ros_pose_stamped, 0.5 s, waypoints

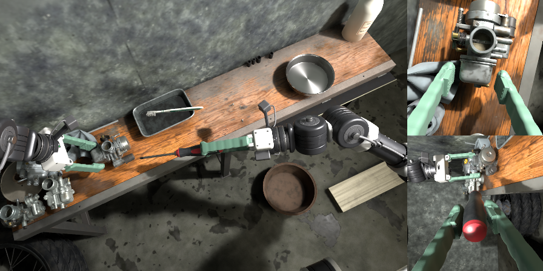R 639 28 127, 36 91 -20, 11 -25 -96, 27. L 785 325 55, 1 -34 -94, -100 -4 0, 58. Camera 421 102 805, 35 -11 -93, -42 -91 -5
right_pose: {position: {x: 0.6389, y: 0.0278, z: 0.1269}, orientation: {x: -0.771, y: 0.070, z: -0.180, w: 0.607}}
right_gripper: {position: 0.0271}
left_pose: {position: {x: 0.7852, y: 0.3250, z: 0.0551}, orientation: {x: 0.712, y: -0.680, z: 0.125, w: 0.122}}
left_gripper: {position: 0.0581}

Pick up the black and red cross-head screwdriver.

right_pose: {position: {x: 0.6381, y: 0.0290, z: 0.1272}, orientation: {x: -0.648, y: 0.426, z: 0.128, w: 0.619}}
right_gripper: {position: 0.0003}
left_pose: {position: {x: 0.7854, y: 0.3226, z: 0.0500}, orientation: {x: 0.712, y: -0.680, z: 0.126, w: 0.122}}
left_gripper: {position: 0.0190}
